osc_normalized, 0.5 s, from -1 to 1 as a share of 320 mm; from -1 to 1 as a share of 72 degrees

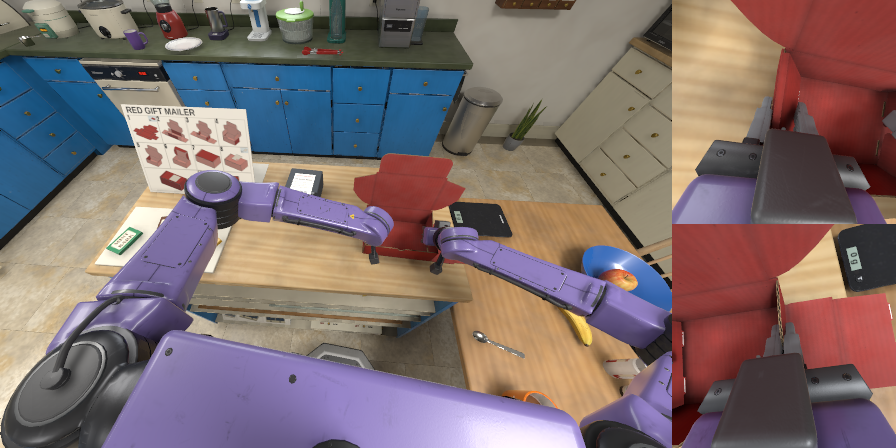R 556 -221 32, 64 4 -76, 7 -100 0, 7. L 535 -26 45, 56 -1 -83, 3 -100 3, 34. Base. Head 10 56. Camera 118 12 655, 55 10 -83, 17 -98 0

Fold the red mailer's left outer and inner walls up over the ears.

[0.000, 0.000, 0.000, 0.000, 0.000, 0.000, 1.00, -0.001, 0.031, -0.018, 0.061, -0.010, 0.006, 0.60, 0.000, 0.000, 0.000, 0.000, 0.000]
